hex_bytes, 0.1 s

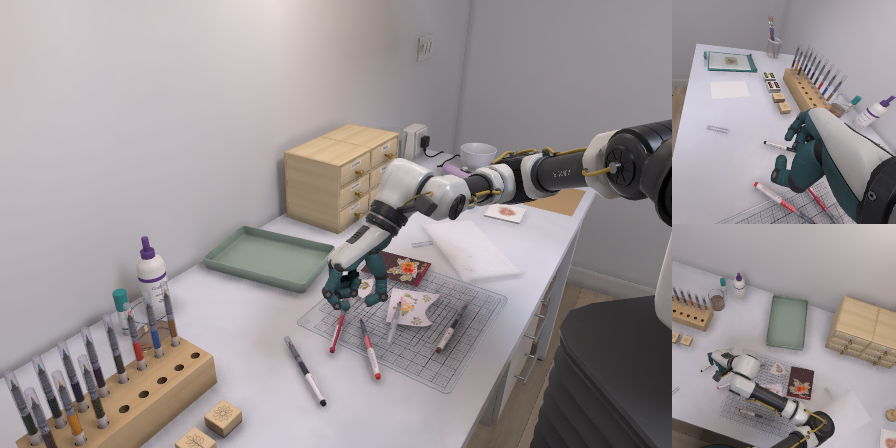R 37 497 633, 7 93 -35, -95 -4 -30, 13, tips 17 27 106, 17 67 107, 6 43 75, -10 40 66, -22 39 59. Camera 648, 0 47 88, 100 0 0

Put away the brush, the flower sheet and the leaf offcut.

78681084E7AA76985FDC0800800800800800800800800800800800800800800800
